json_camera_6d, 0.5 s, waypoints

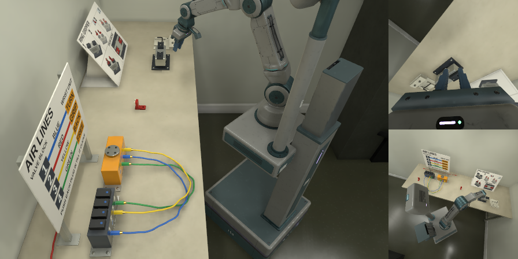R -86 -416 1538, -29 53 79, -57 57 -59, 24. Base. Camera 976, 4 -70 -71
{"arm": {"position": [-0.086, -0.416, 1.538], "rotation": [0.763, 0.631, -0.139, -0.575, 0.565, -0.592], "gripper": 0.024}, "base": [0.000, 0.000, 0.000]}

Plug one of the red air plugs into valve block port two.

{"arm": {"position": [-0.086, -0.415, 1.538], "rotation": [0.763, 0.631, -0.138, -0.575, 0.565, -0.592], "gripper": 0.024}, "base": [0.063, 0.009, 0.311]}
